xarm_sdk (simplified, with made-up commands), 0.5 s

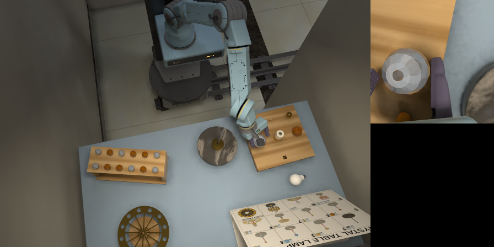R 729 173 826, 53 24 -81, 42 -91 0, 68. Base. Camera 996 -148 1947, -35 6 -94, 21 98 -2
arm.set_servo_cartesian([729.1, 173.1, 825.5, 179.8, -35.5, 24.7])
arm.set_gripper_position(799)
base.move(0.0, 0.0, 0.0)

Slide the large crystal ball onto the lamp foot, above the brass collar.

arm.set_servo_cartesian([729.7, 178.7, 811.6, 179.8, -35.6, 24.7])
